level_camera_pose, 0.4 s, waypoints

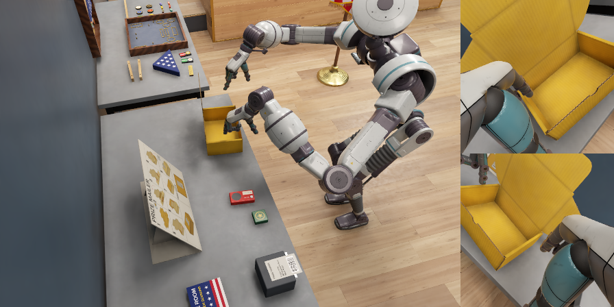R 9 1129 1572, 0 100 -1, -85 -1 -52, 83, tips 21 -14 152, 22 124 154, 8 54 93. L 21 1169 1251, 12 99 7, 99 -11 -13, 85, tips 22 14 152, 21 -127 153, 9 -55 93. Base. Camera 1303, -1 72 69, 100 2 0
R502782643500600499415499448083t500500500i500500500m500500500 L505792563512599507599489487085t500500500i500500500m500500500 B500500500

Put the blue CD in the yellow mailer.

R502782643500600499415500448083t500501500i500505498m500500501 L514782545500600499595500469086t500499500i501498500
